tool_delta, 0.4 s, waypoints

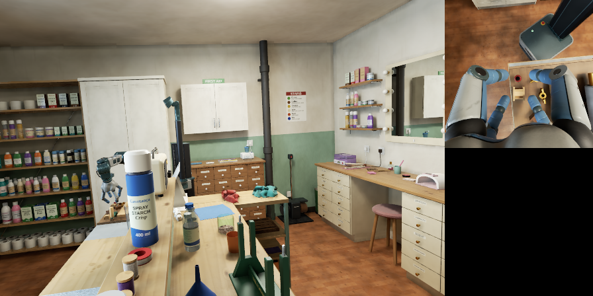R -813 493 1778, -3 90 44, 75 31 -59, 63, tips 0 -41 157, 41 0 157, 0 41 157, -41 0 157. Base. Camera 564, -1 10 99, 100 6 0

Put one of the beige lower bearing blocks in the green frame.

R492508523500500500494t500503500i495500499m500495499r505500499 B500500500
